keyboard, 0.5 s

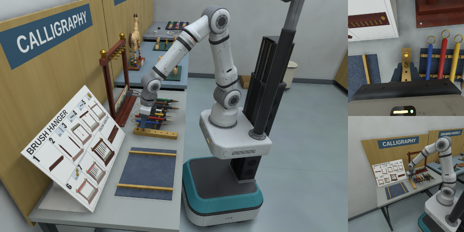R -135 625 852, -21 98 1, 7 0 100, 20. Base. Camera 687, 1 56 83, 100 -2 0

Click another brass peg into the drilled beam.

> f3 x20
